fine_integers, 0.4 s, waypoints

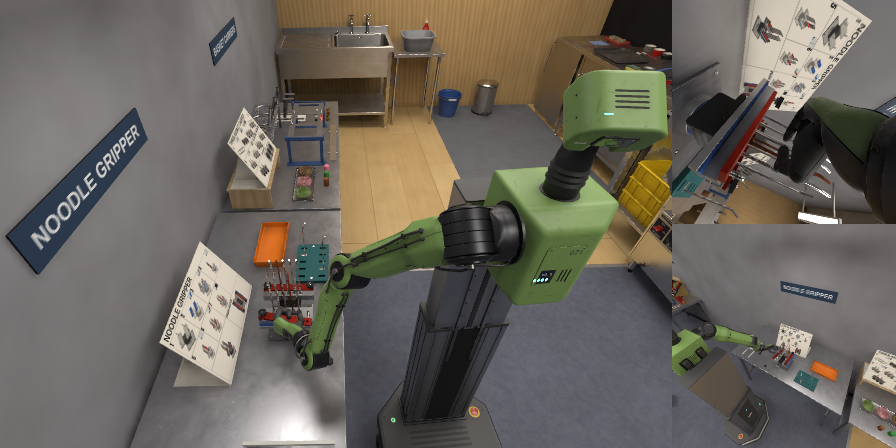R -181 -567 965, -98 14 -15, -15 -99 1, 2, tips 18 34 106, 18 60 108, 7 43 74, -10 40 66. Base. Camera 578 -459 1973, -76 5 -65, 9 100 -2
-18098,-56654,96546,-23091,1844,19949,248,1776,3405,10594,1807,5969,10817,655,4336,7415,-1007,4010,6618,0,0,0

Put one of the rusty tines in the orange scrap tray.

-22905,-56069,96282,-22846,1661,20083,278,1779,3381,10606,1801,5991,10770,644,4326,7351,-1006,4009,6627,2,0,2
